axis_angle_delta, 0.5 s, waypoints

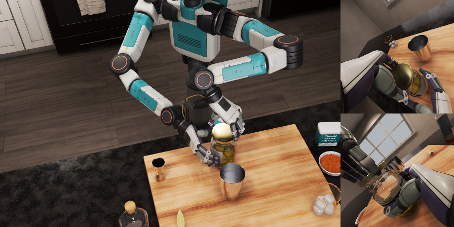R 493 366 115, -34 92 -17, 94 35 0, 93, tips 15 -7 122, 21 104 118, 4 107 121, -13 110 117, -28 106 96. L 487 380 199, 0 0 -100, -5 -100 0, 78, tips 14 1 123, 21 -92 122, 4 -91 123, -13 -86 120, -28 -86 105. Camera 1380 782 1380, -55 -38 -74, -52 85 -5

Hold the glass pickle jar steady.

right position: -0.3 0.8 -0.1; rotation: -0.07 -0.20 -0.98 0.5; thumb: 0.0 -0.8 -0.2; index: 0.0 0.4 -0.1; middle: 0.0 0.2 0.0; ring: 0.0 0.1 0.0; little: 0.0 0.0 0.0
left position: -0.1 -0.1 0.0; rotation: 0.11 -0.59 0.80 0.1; gripper: 6.4; thumb: 0.1 -2.4 -0.1; index: -0.1 1.5 0.2; middle: 0.0 1.1 0.0; ring: 0.0 0.0 0.0; little: 0.0 0.0 0.0
